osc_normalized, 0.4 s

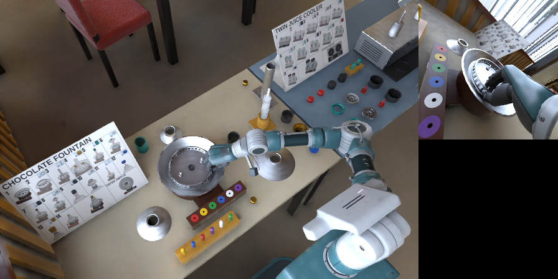R 546 0 91, 18 24 -96, 48 83 29, 2, tips 16 39 124, 21 58 126, 4 54 125, -13 55 122, -27 52 109. Base. Camera 94 300 1222, 43 -28 -86, -58 -81 -3

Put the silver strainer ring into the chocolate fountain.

[0.000, 0.000, 0.000, 0.000, 0.000, 0.000, 0.67, -0.004, -0.043, 0.005, 0.000, 0.027, 0.001, 0.000, 0.036, 0.001, 0.000, 0.043, 0.001, 0.000, 0.062, 0.000, 0.000, 0.000, 0.000]
